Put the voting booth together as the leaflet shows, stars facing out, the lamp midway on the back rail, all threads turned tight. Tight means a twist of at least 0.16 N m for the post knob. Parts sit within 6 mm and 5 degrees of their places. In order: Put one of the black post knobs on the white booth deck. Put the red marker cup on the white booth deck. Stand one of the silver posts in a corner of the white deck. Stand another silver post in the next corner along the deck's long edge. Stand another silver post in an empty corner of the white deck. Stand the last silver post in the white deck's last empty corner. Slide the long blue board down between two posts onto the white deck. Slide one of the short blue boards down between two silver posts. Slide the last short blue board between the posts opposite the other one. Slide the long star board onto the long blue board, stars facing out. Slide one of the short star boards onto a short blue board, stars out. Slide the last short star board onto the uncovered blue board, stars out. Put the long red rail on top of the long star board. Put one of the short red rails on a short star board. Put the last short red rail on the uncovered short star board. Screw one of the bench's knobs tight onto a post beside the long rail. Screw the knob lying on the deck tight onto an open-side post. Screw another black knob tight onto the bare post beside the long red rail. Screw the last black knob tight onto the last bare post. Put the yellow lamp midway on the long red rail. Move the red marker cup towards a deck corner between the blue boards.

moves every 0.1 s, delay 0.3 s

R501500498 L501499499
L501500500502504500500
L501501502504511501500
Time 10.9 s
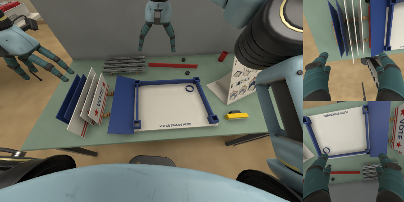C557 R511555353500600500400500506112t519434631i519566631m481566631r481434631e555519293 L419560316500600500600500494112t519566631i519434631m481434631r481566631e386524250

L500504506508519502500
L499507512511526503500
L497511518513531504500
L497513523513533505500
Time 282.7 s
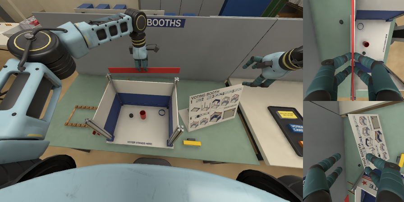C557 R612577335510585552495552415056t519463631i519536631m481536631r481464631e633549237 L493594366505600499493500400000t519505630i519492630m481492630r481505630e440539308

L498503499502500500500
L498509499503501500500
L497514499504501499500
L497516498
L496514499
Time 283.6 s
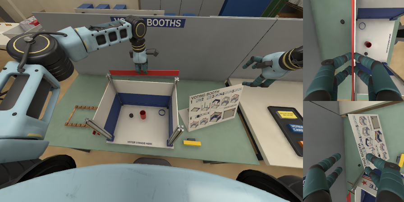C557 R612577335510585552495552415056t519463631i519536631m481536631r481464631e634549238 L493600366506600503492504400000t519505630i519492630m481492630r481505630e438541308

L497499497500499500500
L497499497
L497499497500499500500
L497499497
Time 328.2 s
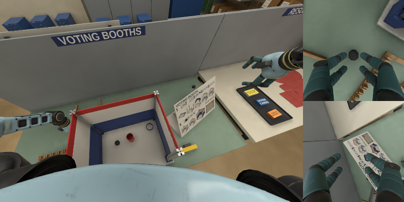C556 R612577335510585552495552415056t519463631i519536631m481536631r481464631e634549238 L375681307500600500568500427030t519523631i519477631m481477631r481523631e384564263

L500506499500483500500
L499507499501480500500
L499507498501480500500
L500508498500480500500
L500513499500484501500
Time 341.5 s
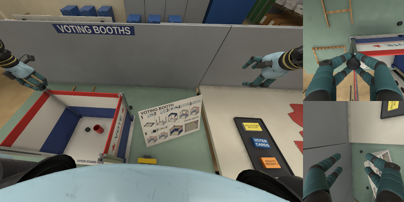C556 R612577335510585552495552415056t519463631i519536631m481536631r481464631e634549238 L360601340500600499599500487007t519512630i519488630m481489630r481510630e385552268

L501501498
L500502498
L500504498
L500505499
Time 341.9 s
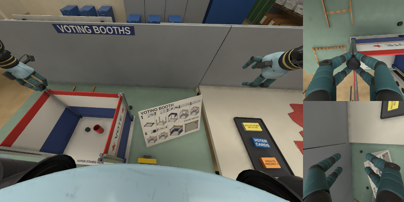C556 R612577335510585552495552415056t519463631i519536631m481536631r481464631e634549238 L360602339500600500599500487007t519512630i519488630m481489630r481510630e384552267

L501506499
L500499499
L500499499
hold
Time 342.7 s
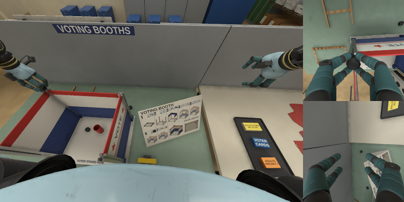C556 R612577336510585552495552415056t519463631i519536631m481536631r481464631e634549238 L359603339499600500599501487007t519512630i519488630m481489630r481510630e384552267

L501498499i501517492m501515493r501483492
L501496499i501517492m501515493r501483492
L501495499i501517492m501515493r501483492
Li501517492m501515493r501483492
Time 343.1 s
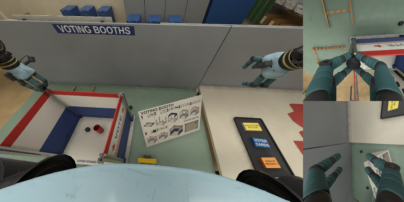C556 R612577335510585552495552415056t519463631i519536631m481536631r481464631e634549238 L360603339500600500599501487007t519512630i519488630m481489630r481510630e384552266

Li501517492m501515493r501483492
Li501517492m501515493r501483492
Li501517492m501515493r501483492
Li501517492m501515493r501483492
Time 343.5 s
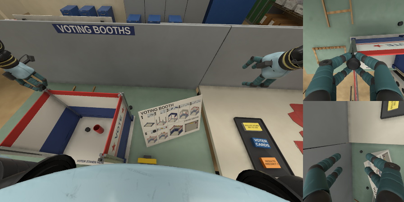C556 R612577335510585552495552415056t519463631i519536631m481536631r481464631e634549238 L360602339500600500599501487007t519512630i519488630m481489630r481510630e384552266

L500499500i501517492m501515493r501483492
L500499501i501517492m501515493r501483492
L500499502501500499500i501517492m501515493r501483492
L501500502i501517492m501515493r501483492
Li501517492m501515493r501483492
L501502499500500500500i501517492m501515493r501483492
L500503499i501517492m501515493r501483492
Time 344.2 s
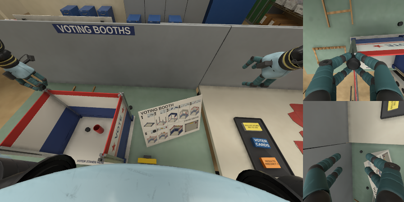C556 R612577335510585552495552415056t519463631i519536631m481536631r481464631e634549238 L360601340500600500599500487007t519512630i519488630m481489630r481510630e384552267

L500505498i501517492m501515493r501483492
L500506499i501517492m501515493r501483492
L500506499i501517492m501515493r501483492
L500506499i501517492m501515493r501483492
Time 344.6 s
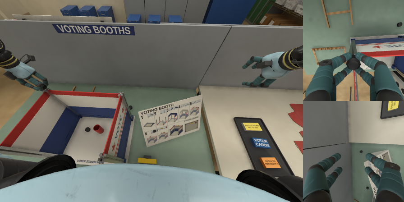C556 R612577335510585552495552415056t519463631i519536631m481536631r481464631e634549238 L360602340500600501599500487007t519512630i519488630m481489630r481510630e384552267

Li501517492m501515493r501483492
Li501517492m501515493r501483492
Li501517492m501515493r501483492
Li501517492m501515493r501483492
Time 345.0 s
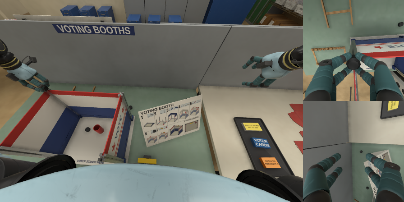C556 R612577335510585552495552415056t519463631i519536631m481536631r481464631e634549238 L360604340500600500599500487007t519512630i519488630m481489630r481510630e384553268

Li501517492m501515493r501483492
Li501517492m501515493r501483492
Li501517492m501515493r501483492
L501500498500501500500i501517492m501515493r501483492
L501500497500518500500i501517492m501515493r502483492
L500500497500539500500i502517492m502515493r502483492
L500500498500557500500i502517492m502515493r502483492
L500500499500567500500i502517492m502515493r502483492
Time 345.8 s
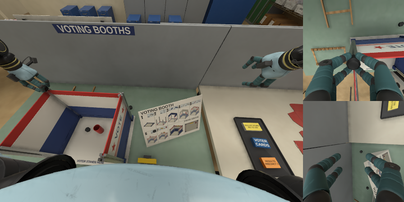C556 R612577335510585552495552415056t519463631i519536631m481536631r481464631e634549238 L360605340500600500599500487007t519512630i519488630m481489630r481510630e384553267

L501500499501570500500i502517492m502515493r502483492
L501500499501571500500i502517492m502515493r502483492
L500500499500571500500i502517492m502515493r502483492
L500499499500571500500i502517492m502515493r502483492
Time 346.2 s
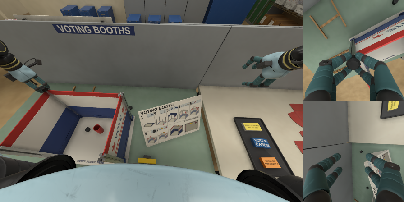C556 R612577335510585552495552415056t519463631i519536631m481536631r481464631e634549238 L360605340500600500580500440007t519512630i519488630m481489630r481510630e384553267

L500500499500571500500i502517492m502515493r502483492e500498502
L500500499500572500500i502517492m502515493r502483492
L501499499500572500500i502517493m502515493r502483492
L501499499500572500500i502517492m502515493r502483492
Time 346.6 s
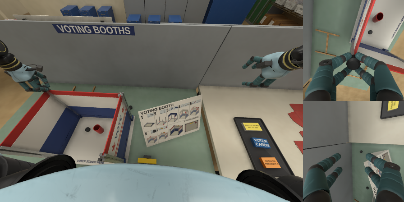C556 R612577335510585552495552415056t519463631i519536631m481536631r481464631e634549238 L360605340500600500514500401007t519512630i519488630m481489630r481510630e384554267

L501499499501571500500i502517492m502515493r502483492
L500499499501571500500i502517492m502515493r502483492
L500499499501571500500i502517492m502515493r502483492
L501499498500571501500i502517492m502515493r502483492
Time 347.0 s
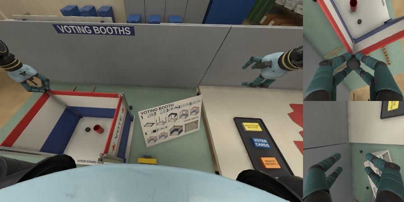C556 R612577335510585552495552415056t519463631i519536631m481536631r481464631e634549238 L360605340500600500448500415007t519512630i519488630m481489630r481510630e384553267

L501499498500571501500i502517492m502515493r502483492
L501499499500571501500i502517492m502515493r502483492e500498500
L500499499500571500500i502517492m502515493r502483492
L500499499501570500500i502517492m502515493r502483492
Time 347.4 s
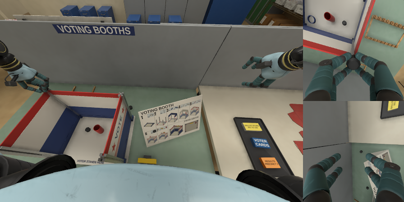C556 R612577335510585552495552415056t519463631i519536631m481536631r481464631e634549238 L360605340501600501401501487007t519511630i519488630m481489630r481510630e384554267

L501499499500554500500i502517492m502515493r502483492
L501499499501532500500i502517492m502515493r502483492
Li502517492m502515493r502483492
Li502517492m502515493r502483492
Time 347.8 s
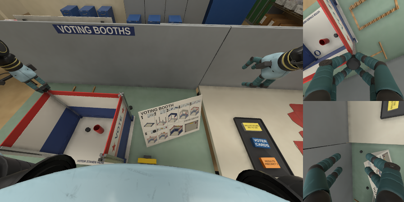C556 R612577335510585552495552415056t519463631i519536631m481536631r481464631e634549238 L360605340500600500421500561007t519511630i519488630m481489630r481510630e384554267

L501499498500501500500i502517492m502515493r502483492
Li502517492m502515493r502483492
Li502517492m502515493r502483492
Lt499494498i501511496m501509496r501490496
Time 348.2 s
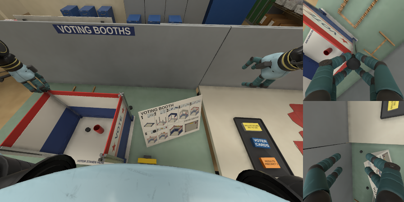C556 R612577335510585552495552415056t519463631i519536631m481536631r481464631e634549238 L360605340500600501440500580007t519511630i519488630m481489630r481510630e384554267

Lt500499499i500502499m500502499r500498499
L500499498499500500500t500502500i500498500m500498500r500502500
Lt500504500i500496500m500496500r500503500
L500500499500492501500t500506500i500494500m500494500r500508500
L500500499500472501500t500507501i500493500m500493501r500509500
L500500499500452501500t499507501i500493500m500493501r500509500
L500499498500438500500t499504501i500497501m500496501
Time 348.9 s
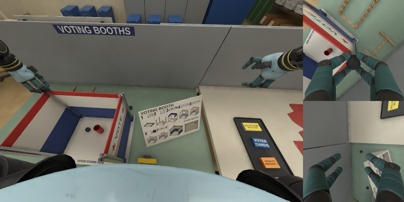C556 R612577335510585552495552415056t519463631i519536631m481536631r481464631e634549238 L360605340500600500441501581012t519514630i519486630m481487630r481513631e384554267

L500499499500432500500t500501500r500501500
L501499499500430500500t500499500e500498500
L501499499500429500500i500501500
L501499499500429501500
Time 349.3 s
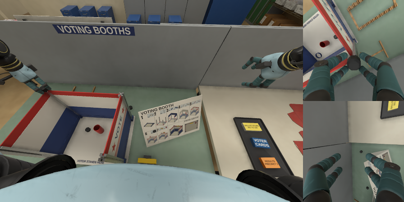C556 R612577335510585552495552415056t519463631i519536631m481536631r481464631e634549238 L359606340500600500418500558026t519521631i519479630m481480631r481521631e384554267

L500499498500429501500
L500499499500429500500
L500499499501430500500
L501499499501430500500
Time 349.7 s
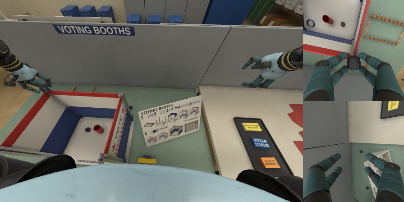C556 R612578335510585552495552415056t519463631i519536631m481536631r481464631e634549238 L360606340500600500403500475025t519521631i519479631m481479631r481521631e384554267

L501499499500430501500
Re500501501 L501499498500429500500e500498501
L500499499500429500500
L500499499501429500500
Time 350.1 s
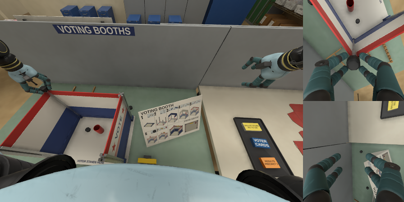C556 R612578335510585552495552415056t519463631i519536631m481536631r481464631e634549238 L359606340500600500449500414025t518521631i519479631m481479631r481521631e384554267

L500499499500429500500
L501499498500429500500
L501499498500429501500
L501499498500430501500
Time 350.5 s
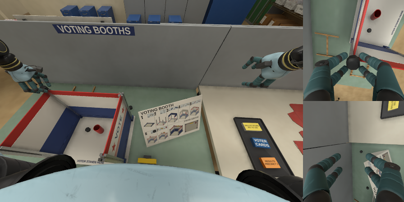C556 R612577335510585552495553415056t519463631i519536631m481536631r481464631e634549238 L359605340500600500525500403025t518521631i519479631m481479631r481521631e384553267

L500499499500430501500
L500499499500430500500e500498500
L500499499501429501500
L501499499501429501500
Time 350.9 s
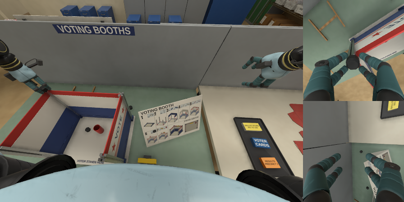C556 R612577335510585552495552415056t519463631i519536631m481536631r481464631e634549238 L360605340500600499586500450025t518521631i519479631m481479631r481521631e384554267

L501499499500429501500
L501499499500429500500
L500499499500429500500
L500499499500430500500
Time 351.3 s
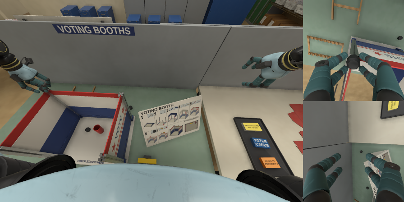C556 R612577335510585552495552415056t519463631i519536631m481536631r481464631e634549238 L359605340500600500597500525025t518521631i519479631m481479631r481521631e384553267

L500499498500438501500
L501499498500458501500
hold
L501499499500492500500
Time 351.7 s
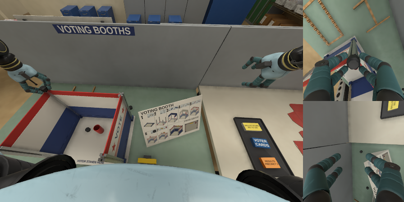C556 R612577335510585552495552415056t519463631i519536631m481536631r481464631e634549238 L359605340500600500550500586025t518521631i519479631m481479631r481521631e384554267

hold
hold
Lt500497500i500504500m500504500r500497500
L501499499500501500500t500496500i500505500m500505500r500496500
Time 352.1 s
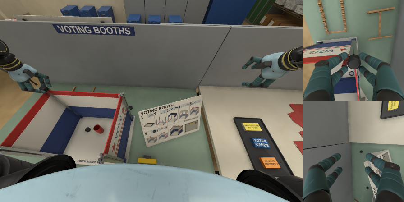C556 R612577335510585552495552415056t519463631i519536631m481536631r481464631e634549238 L360605340500600500516500599025t518521631i519479631m481479631r481521631e384554267

Lt500496500i500505500m500505500
L501500499500502500500t500496500i500505500m500505500r500496500
Lt500496500i500505500m500505500r500496500
L500500499501502500500t500495500i500505500m500505500r500496500
